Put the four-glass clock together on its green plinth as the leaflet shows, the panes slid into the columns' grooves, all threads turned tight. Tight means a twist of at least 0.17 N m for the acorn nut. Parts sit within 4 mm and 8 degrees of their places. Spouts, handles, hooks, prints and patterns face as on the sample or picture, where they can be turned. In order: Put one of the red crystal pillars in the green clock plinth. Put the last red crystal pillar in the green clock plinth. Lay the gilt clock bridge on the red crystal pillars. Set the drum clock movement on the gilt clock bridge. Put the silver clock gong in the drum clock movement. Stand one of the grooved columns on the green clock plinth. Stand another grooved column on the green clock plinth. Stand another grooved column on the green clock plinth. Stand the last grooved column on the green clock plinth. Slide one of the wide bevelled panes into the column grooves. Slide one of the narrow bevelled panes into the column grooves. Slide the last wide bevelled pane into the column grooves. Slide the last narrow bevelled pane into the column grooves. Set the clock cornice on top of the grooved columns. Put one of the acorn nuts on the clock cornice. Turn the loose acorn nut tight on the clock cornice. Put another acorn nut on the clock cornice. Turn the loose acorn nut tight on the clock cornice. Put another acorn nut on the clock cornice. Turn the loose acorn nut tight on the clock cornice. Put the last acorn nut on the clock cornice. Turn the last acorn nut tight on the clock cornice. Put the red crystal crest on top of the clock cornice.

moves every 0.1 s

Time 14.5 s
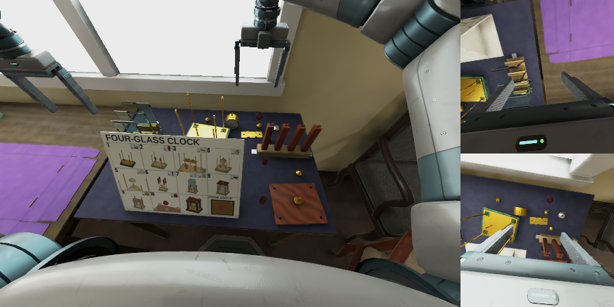C555 R521579383500600500600500494128e588524330 L368585351500600500400500506128e340531271

R501499499 L501499499
R501498499 L501497499
R501495499e497497501 L501494499e501495502
R501490498e498492501 L501489499e501490502
R501485498e498487501 L501484498e501485502
R501480498e498483501 L501480498e501480502
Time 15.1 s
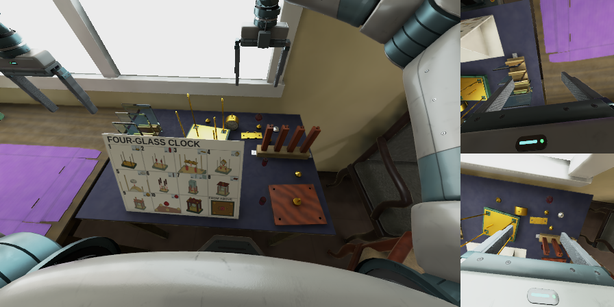C555 R521579383500600500600500494128e588523330 L368585351500600500400500506128e340531271

R501476499e497479501 L501476498e501477502
R501472499e497476501 L501471499e501474503
R501469499e497473501 L501468499e502472503
R501470499e497473501 L501469499e502472503
R501471498e497474501 L501471499e501472503
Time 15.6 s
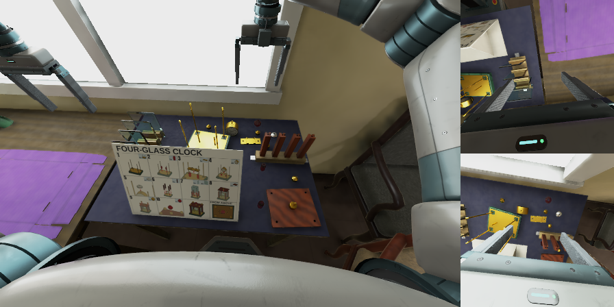C555 R522578383500600500600500494128e588523330 L368584351500600500400500506128e340530271

R501473498e497475501 L501473499e501473503
R501473499e497475501 L501473499e501473503
R501473499e497475501 L501473499e501473503
R501473499e497475501 L501472499e501473502
R501474498e497476501 L501473498e501474502
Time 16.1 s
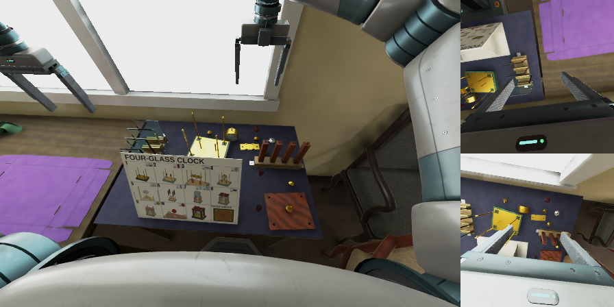C555 R522578383500600500600500494128e588523330 L368583351500600500400500506128e340530271

R501475498e497478501 L501475498e501475502
R501476499e497479501 L501476499e501476503
R501476499e497478501 L501476499e501476503
R501476499e497478501 L501475499e501476503
R501476498e497478501 L501475498e501476503
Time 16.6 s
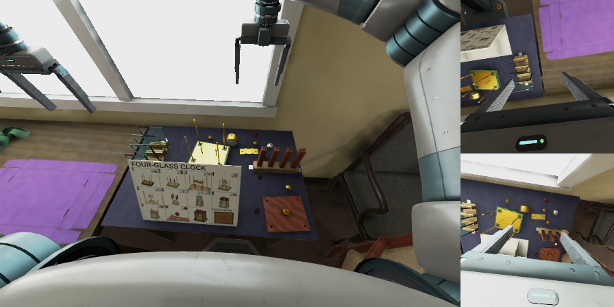C555 R521577383500600500600500494128e588522330 L368583351500600500400500506128e340530271

R501476498e497479501 L501476498e501476503
R501476498e497479501 L501476499e501476503
R501476499e497479501 L502476499e501476503
R501477499e497479501 L502476499e501476503
R501476499e497478501 L501475499e501476503
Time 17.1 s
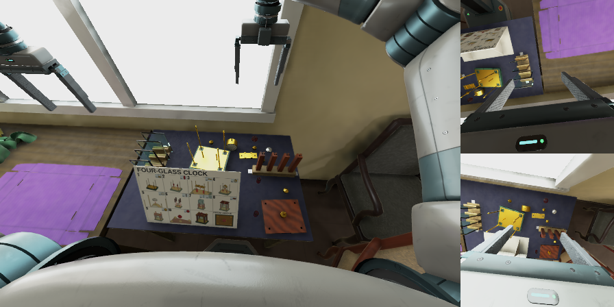C555 R521577383500600500600500494128e588522330 L368583351500600500400500506128e340530271

R501475498e497477501 L501475498e501475503
R501475498e497477501 L501474498e501474503
R501475498e497477501 L501475498e501475503
R502475499e497478501 L501475499e501475503
R502476499e497478501 L501476499e501476503
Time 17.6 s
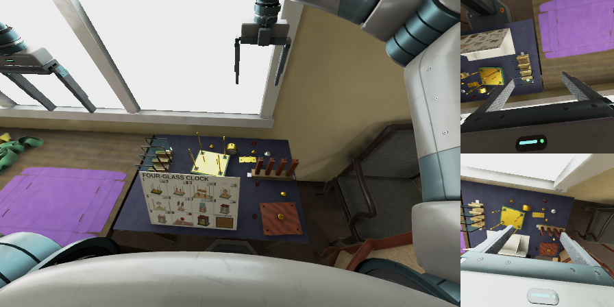C555 R521577382500600500600500494128e588522330 L368583351500600500400500506128e340530271

R501476499e497478501 L501476499e501475503
R501476498e497478501 L501475498e501475503
R501476498e497478501 L501475498e501475503
R501478498e498479502 L502476498e501476503
R501481498e498480502 L502480499e501476503
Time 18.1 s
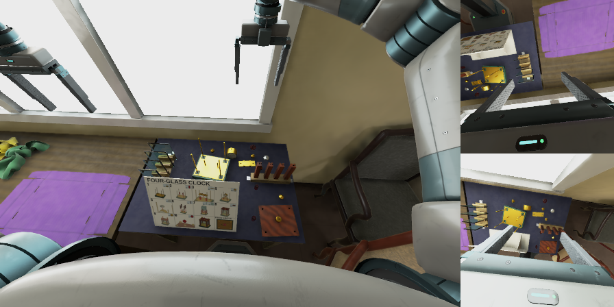C555 R521578382500600500600500494128e588523330 L368584351500600500400500506128e340530271

R501486499e498486502 L501486499e501481503
R502492499e497493502 L501492498
L501496498
hold
R501498498
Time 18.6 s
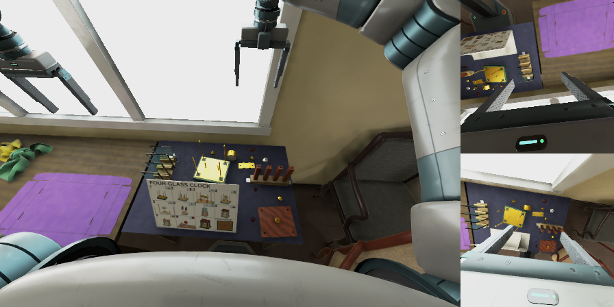C555 R522580382500600500600500494128e588524330 L368586351500600500400500506128e340531271

hold
hold
B503503500
B510513500
L500499500 B520526500
B528535499
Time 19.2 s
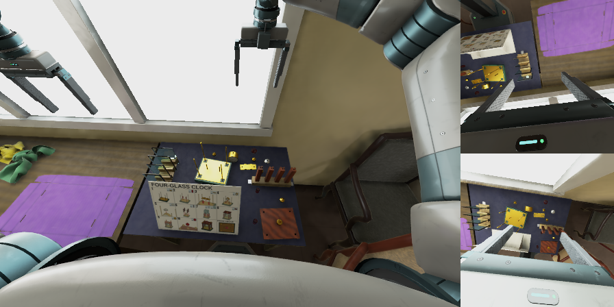C554 R521579383499600500600501494128e585524332 L367584352499600501400499506128e337531274

B530537499
B526532500
B517521501
B506508500
hold
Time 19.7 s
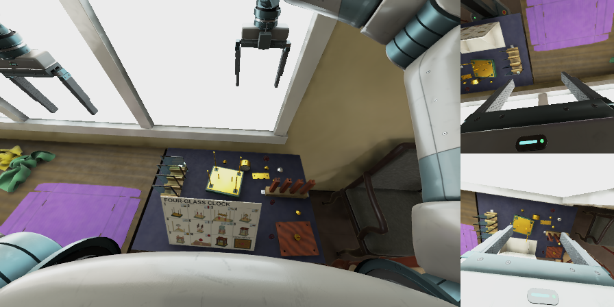C555 R523580381501600499600499494128e593523326 L369587349501600499400501506128e344531267

hold
hold
hold
hold
hold
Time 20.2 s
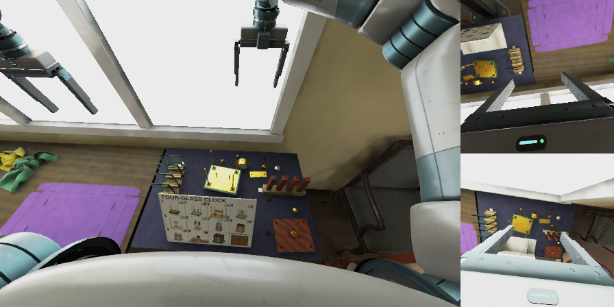C555 R521580383500600500600500494128e587524330 L367585352500600500400500506128e340531272

hold
hold
hold
hold
hold
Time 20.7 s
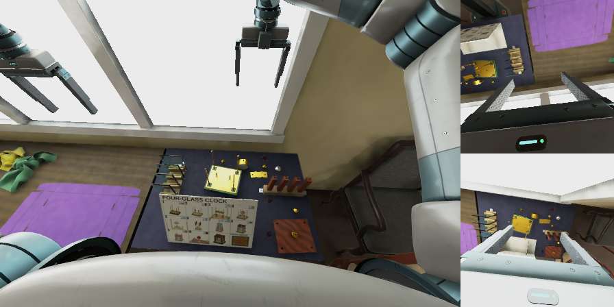C555 R522579382500600500600500494128e588524330 L368585351500600500400500506128e339531272

R502510493499509500460
R507521484499518500460
R514533473499529500460
R518541466499537501460
R520546462498542501471
